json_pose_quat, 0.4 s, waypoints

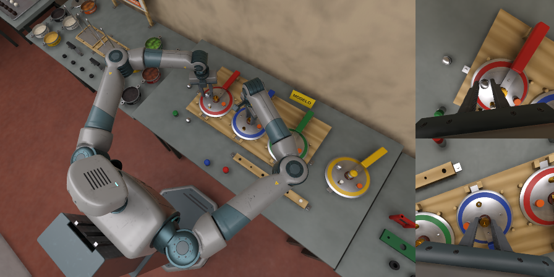R 671 -89 911, -1 -1 -100, 46 89 -1, 36. L 669 181 901, 1 -1 -100, 59 -80 1, 34. Base. Camera 216 -345 1961, 22 32 -92, 61 -78 -12
{"right": {"position": [0.671, -0.089, 0.911], "rotation": [0.003, -0.238, -0.971, 0.003], "gripper": 0.036}, "left": {"position": [0.669, 0.181, 0.901], "rotation": [0.005, 0.950, 0.312, 0.002], "gripper": 0.034}, "base": [0.000, 0.000, 0.000]}

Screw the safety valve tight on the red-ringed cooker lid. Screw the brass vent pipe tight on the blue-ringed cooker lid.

{"right": {"rotation": [0.002, 0.261, -0.965, 0.001]}, "left": {"position": [0.669, 0.182, 0.900], "rotation": [0.003, 0.681, 0.732, 0.003]}}
